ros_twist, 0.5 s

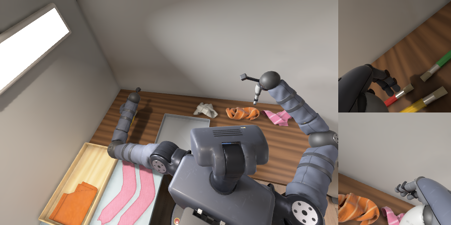R 600 -36 274, 0 0 -100, 100 0 0, 96, tips 15 -12 123, 21 106 124, 4 106 125, -13 107 122, -28 104 102. L 324 703 79, 0 0 -100, 24 -97 0, 40, tips 15 -19 124, 24 -74 125, 6 -74 125, -10 -40 66, -21 -39 60. Base. Camera -122 11 972, 49 38 -78, 46 -88 -14

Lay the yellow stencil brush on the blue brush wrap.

right_twist: {linear: {x: 0.000, y: 0.000, z: 0.000}, angular: {x: 0.00, y: 0.00, z: 0.00}}
right_gripper: {position: 0.096}
right_thumb: {thumb_x: 0.000, thumb_y: 0.000, thumb_z: 0.000}
right_index: {index_x: 0.000, index_y: 0.000, index_z: 0.000}
right_middle: {middle_x: 0.000, middle_y: 0.000, middle_z: 0.000}
right_ring: {ring_x: 0.000, ring_y: 0.000, ring_z: 0.000}
right_little: {little_x: 0.000, little_y: 0.000, little_z: 0.000}
left_twist: {linear: {x: 0.001, y: -0.004, z: -0.069}, angular: {x: 0.00, y: 0.00, z: 0.00}}
left_gripper: {position: 0.033}
left_thumb: {thumb_x: -0.001, thumb_y: -0.008, thumb_z: 0.000}
left_index: {index_x: 0.000, index_y: 0.004, index_z: 0.000}
left_middle: {middle_x: 0.000, middle_y: 0.006, middle_z: 0.000}
left_ring: {ring_x: 0.000, ring_y: 0.000, ring_z: 0.000}
left_little: {little_x: 0.000, little_y: 0.000, little_z: 0.000}
cmd_vel: {linear: {x: 0.000, y: 0.000}, angular: {z: 0.000}}
